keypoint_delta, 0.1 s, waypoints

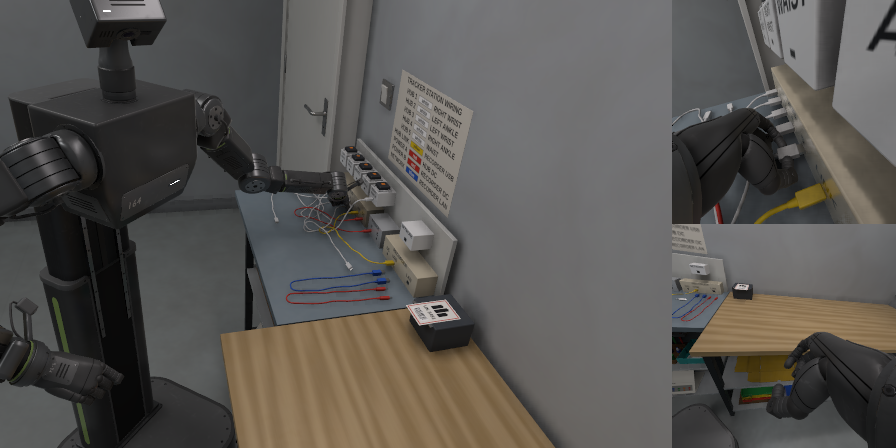R -323 662 581, 9 85 52, 99 0 -16, 14, tips 14 20 90, 14 58 91, 6 36 62, -8 34 55, -18 33 50. L 124 828 1580, 46 87 18, 38 -1 -93, 5, tips 14 -26 91, 15 -50 93, 6 -38 52, -9 -36 46, -19 -36 42. Base. Camera 843, 5 49 87, 100 -10 0

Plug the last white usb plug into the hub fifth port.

R500500500500500500500500500t500500500i500500500m500500499r500500499l500500500 L501501498503496509505496499t505473481i506525479m500499500r501501501l501501501 B500500499
